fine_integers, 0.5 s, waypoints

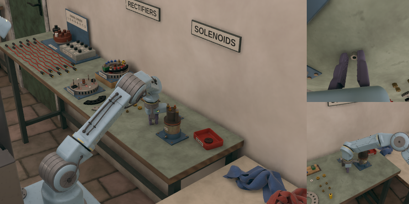R 644 228 14, 0 0 -100, -93 37 0, 19. Camera -399 -1164 1080, 53 70 -48, 79 -61 -1
64434,22776,1379,17664,-25929,-9,1902

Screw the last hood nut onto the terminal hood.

64518,22716,1376,17665,-25928,-9,663
